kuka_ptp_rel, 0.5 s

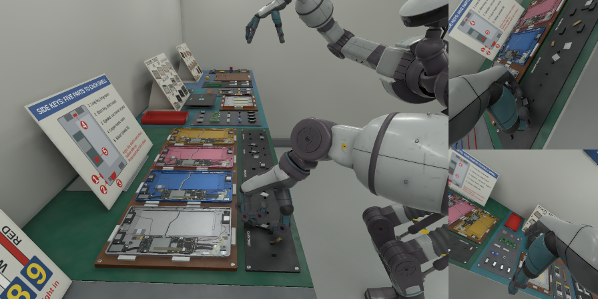R joints 141 74 -64 111 86 -95 35, 648 -418 360, 0 0 -100, 100 0 0, 119, tips 21 -14 152, 30 130 154, 6 130 155. L joints 125 82 -93 120 68 -58 17, 662 420 1, -1 21 -98, -91 40 10, 16, tips 25 -32 133, 26 -83 136, 9 -54 84. Torso joints 272. Base. Camera 693 970 444, 9 -91 -41, -100 -10 -1

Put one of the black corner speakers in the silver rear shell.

L: PTP_REL {A1 0.60, A2 -0.06, A3 2.20, A4 -4.74, A5 11.50, A6 2.20, A7 -15.72}
L: GRIP(1.3)
L: SET_middle({middle_x 0.0, middle_y -0.6, middle_z -1.5})
